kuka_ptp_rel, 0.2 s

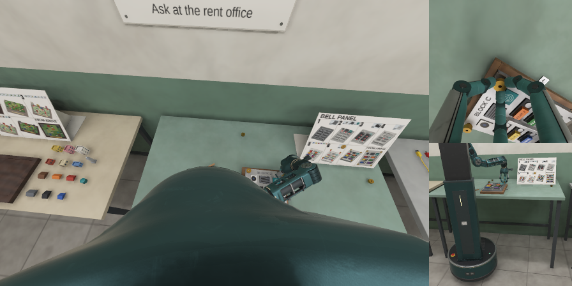R joints 69 18 77 34 -76 119, 291 -388 910, -1 2 -100, -98 19 1, 16, tips 0 -18 151, 14 8 151, -13 7 151. Torso joints 831. Base. Head -7 62. Camera 94 -7 1707, 47 -5 -88, -12 -99 0

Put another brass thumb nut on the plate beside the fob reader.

PTP_REL {A1 -3.63, A2 -3.26, A3 4.83, A4 -14.29, A5 10.14, A6 26.85}
GRIP(22.5)
